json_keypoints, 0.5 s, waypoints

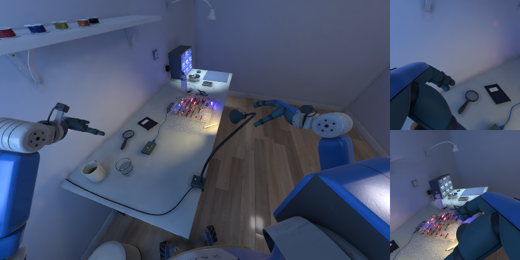R 479 -380 408, 47 69 -54, 86 -49 12, 96, tips 15 -12 123, 21 106 124, 4 106 125. L 587 270 386, 41 -51 -75, -73 -68 6, 96, tips 15 12 123, 21 -106 124, 4 -106 125. Base. Camera 131 -22 742, 68 -18 -71, -26 -97 0
{"right": {"points": [422.1, -462.8, 473.2, 428.8, -351.0, 401.0, 528.7, -408.1, 414.9], "thumb": [15.0, -12.0, 123.1], "index": [21.2, 105.6, 124.3], "middle": [4.0, 106.3, 125.3]}, "left": {"points": [537.2, 331.4, 476.8, 544.4, 230.8, 389.7, 629.4, 309.4, 383.1], "thumb": [15.2, 11.9, 123.1], "index": [21.2, -105.7, 124.2], "middle": [4.1, -106.2, 125.3]}, "base": [0.0, 0.0, 0.000]}

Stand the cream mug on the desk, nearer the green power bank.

{"right": {"points": [422.1, -462.8, 473.2, 428.9, -351.0, 400.8, 528.9, -408.2, 414.9]}, "left": {"points": [526.7, 357.7, 370.1, 573.4, 287.1, 267.2, 600.6, 399.9, 267.5]}, "base": [0.0, -0.1, 0.000]}
